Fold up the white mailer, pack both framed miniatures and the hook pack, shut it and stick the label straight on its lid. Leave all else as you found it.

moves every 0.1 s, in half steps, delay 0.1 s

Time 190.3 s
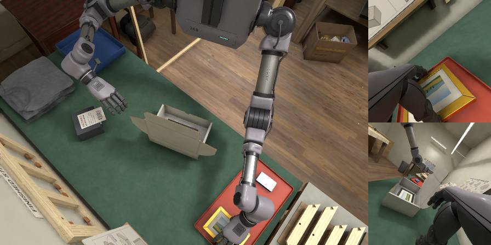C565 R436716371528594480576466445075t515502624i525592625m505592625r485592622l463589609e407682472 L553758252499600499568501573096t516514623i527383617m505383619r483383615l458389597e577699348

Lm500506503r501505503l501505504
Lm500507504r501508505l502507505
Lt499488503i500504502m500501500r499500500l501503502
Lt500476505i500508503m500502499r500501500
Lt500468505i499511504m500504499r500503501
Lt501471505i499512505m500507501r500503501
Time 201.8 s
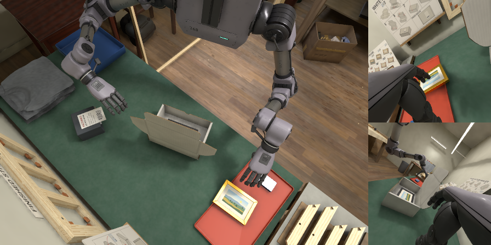C565 R436716371528594480576466445075t515502624i525592625m505592625r485592622l463589609e407682472 L573738304495600497547505588096t515516621i526390622m505389622r483389619l460397602e617721396

L456522396504514500500t500509496i501491495m500492495r499492495
L458528400506514499500l499494496
L466550419511512494500i500498499m500498499l499496497
L476568442514508492500
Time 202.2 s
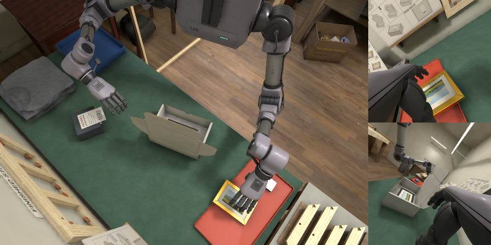C565 R436716371528594480576466445075t515502624i525592625m505592625r485592622l463589609e407682472 L565744284496600504555499583096t515525617i527382617m505381618r483381614l458388596e598720377

L490552473
L501524493503500496500
hold
hold
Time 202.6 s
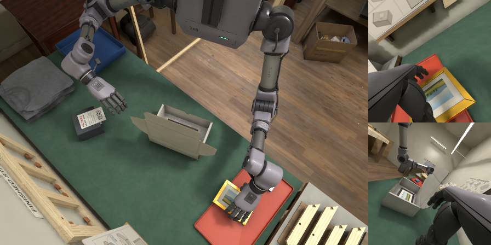C565 R436716371528594480576466445075t515502624i525592625m505592625r485592622l463589609e407682472 L564751280498600508557494582096t515525617i527382617m505381618r483381614l458387595e594718373

L500500500
hold
L500502500
L500512500
L498522501
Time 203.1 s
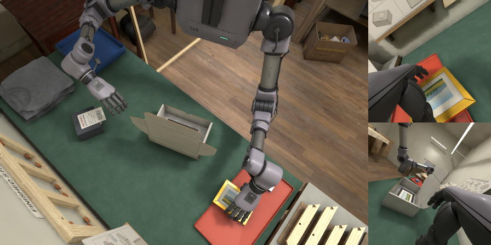C565 R436716371528594480576466445075t515502624i525592625m505592625r485592622l463589609e407682472 L564751280498600508557494582096t515525617i527382617m505381618r483381614l458387595e593718373

L498528501
L498524501
L500516500
L500506500
